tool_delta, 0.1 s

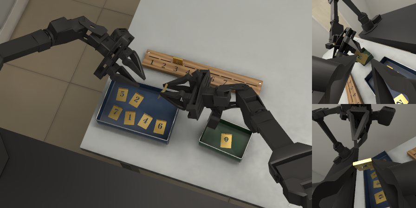R -51 1127 479, -95 24 19, 27 37 89, 29. L -120 1103 503, 72 31 -62, -60 73 -34, 29. Camera 1297, -6 93 36, 100 7 0

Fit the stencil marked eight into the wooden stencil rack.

R502507487489504502490 L505515488500495485504
